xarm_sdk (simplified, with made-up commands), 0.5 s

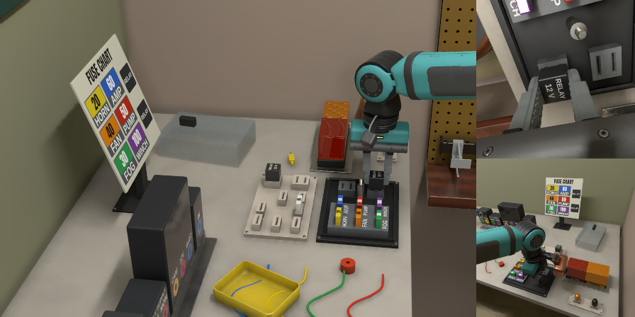R 483 -162 49, 0 0 -100, 99 12 0, 28. Base. Camera 334 1137 864, 28 -81 -51, -95 -30 -4
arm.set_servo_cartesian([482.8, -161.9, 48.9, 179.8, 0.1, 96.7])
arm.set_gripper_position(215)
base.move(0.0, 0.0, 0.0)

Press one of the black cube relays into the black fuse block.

arm.set_servo_cartesian([483.4, -162.6, 46.1, 180.0, -0.1, 96.7])
arm.set_gripper_position(143)
base.move(0.1, 0.0, 0.0)
